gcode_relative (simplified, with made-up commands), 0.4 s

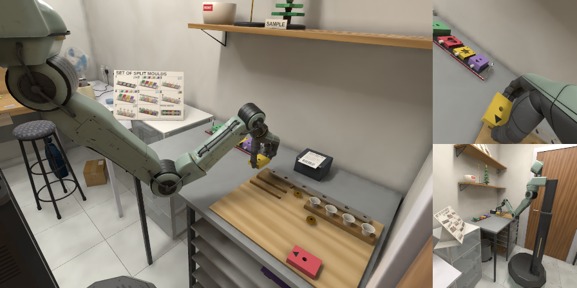R 677 -235 88, 2 0 -100, 100 -1 2, 71, tips 20 12 149, 31 102 150, 8 101 150, -14 52 68. Base. Camera -36 -655 594, 64 60 -48, 70 -71 3

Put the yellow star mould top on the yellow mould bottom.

G91 G1 X50.8 Y97.8 Z-0.3 A0.3 B0.3 C-0.6 S55.8
